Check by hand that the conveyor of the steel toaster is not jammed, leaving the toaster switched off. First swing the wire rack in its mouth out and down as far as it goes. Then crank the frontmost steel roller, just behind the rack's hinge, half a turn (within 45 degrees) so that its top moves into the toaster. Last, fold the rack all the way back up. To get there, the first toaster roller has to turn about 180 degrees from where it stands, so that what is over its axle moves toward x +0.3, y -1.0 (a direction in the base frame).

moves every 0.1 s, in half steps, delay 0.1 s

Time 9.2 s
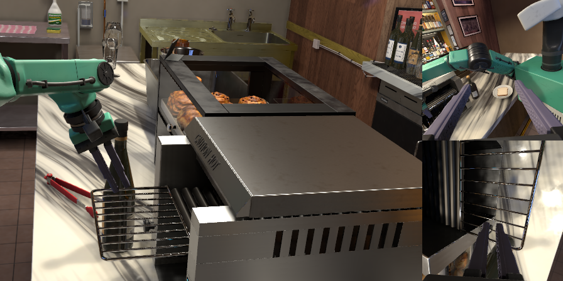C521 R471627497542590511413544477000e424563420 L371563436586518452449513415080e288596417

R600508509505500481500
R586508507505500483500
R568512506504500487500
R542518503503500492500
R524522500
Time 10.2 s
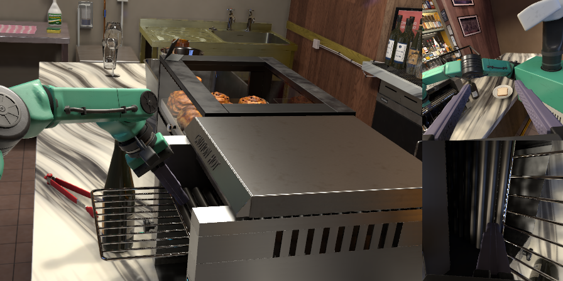C521 R499634500557581515422559479000e432572427 L371562436586518452449513415080e288596417

hold
R508504499
R510502500
R512502500
R514504500
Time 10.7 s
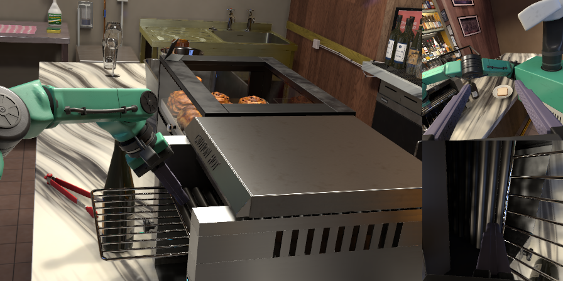C521 R500633501557581515422559479000e433572427 L371563436586518451449513415080e288596417

R512506500
R508506499
R508502499
R506494499
R497484495
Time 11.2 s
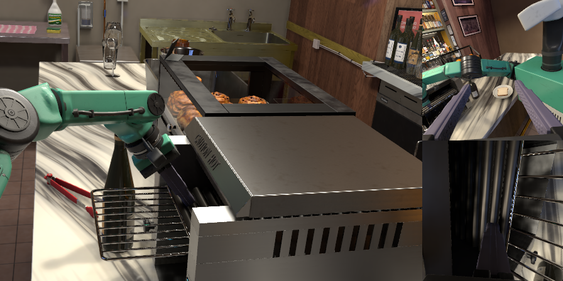C521 R503634502557581515422559479000e435574427 L372563436586518451449512415080e288596417

R487482492
R479490490
R477498490
R485506493
R496508497
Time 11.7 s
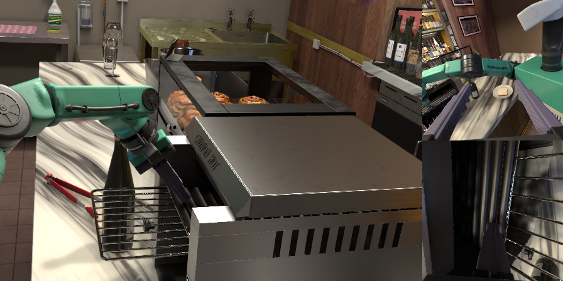C521 R499632501557581515422559479000e432571426 L372562436586518451449513415080e288596417

R504510499
R509508497
R509502497
R511502498
R514502498
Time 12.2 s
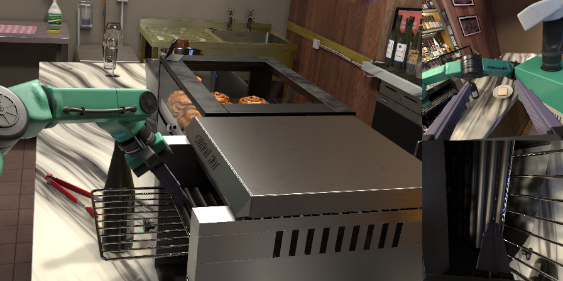C521 R499634501557581515422559479000e432572427 L371562436586518451449513415080e288596417

R514504500
R513506498500500500500
R511508498
hold
hold
